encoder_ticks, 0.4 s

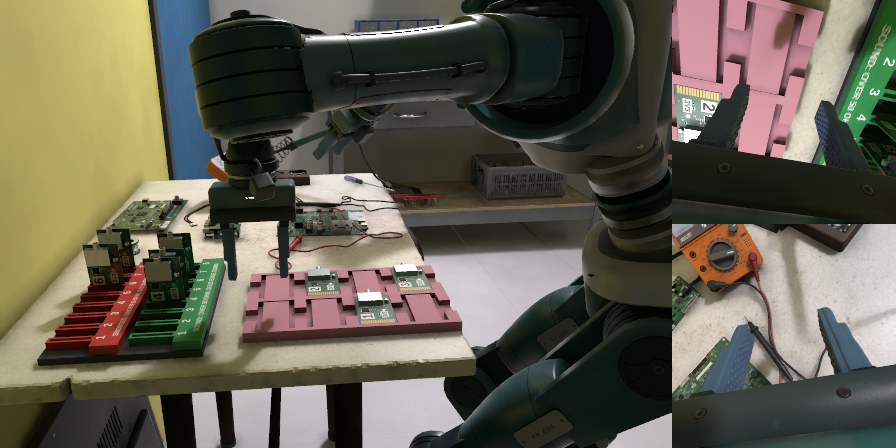R joints 59 54 -69 118 -150 79 74, 532 -242 841, 68 -12 -72, -19 -98 -2, 58. L joints 90 60 -105 117 83 -80 -2, 386 263 791, -4 5 -100, 87 50 -1, 59. Torso joints 300. Base. Camera -43 876 1116, 42 -84 -33, -90 -44 -2
2720,2659,1257,3387,346,2948,2894,58,3073,2731,853,3381,2995,1133,2021,59,300,0,0,2048

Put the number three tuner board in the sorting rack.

2722,2660,1258,3388,349,2949,2893,58,3070,2513,806,3408,3043,987,2270,59,298,0,0,2048
